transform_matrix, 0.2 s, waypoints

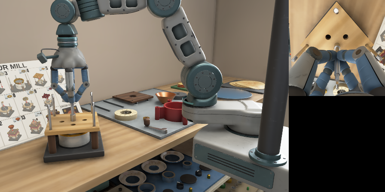R 471 405 179, 0 0 -100, 84 -54 0, 5, tips 0 -11 157, 12 0 157, 0 13 157, -12 0 157. Base. Camera -265 817 397, 68 -69 -26, -71 -70 0
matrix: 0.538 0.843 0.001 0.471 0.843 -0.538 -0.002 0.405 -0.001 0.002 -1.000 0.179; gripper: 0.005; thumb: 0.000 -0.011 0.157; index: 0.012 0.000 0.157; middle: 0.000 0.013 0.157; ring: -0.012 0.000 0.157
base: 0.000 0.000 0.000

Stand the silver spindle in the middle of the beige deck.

matrix: 0.538 0.843 0.000 0.470 0.843 -0.538 -0.003 0.405 -0.002 0.002 -1.000 0.179; gripper: 0.000; thumb: 0.000 -0.003 0.153; index: 0.001 0.000 0.151; middle: 0.000 0.001 0.151; ring: 0.001 0.000 0.151
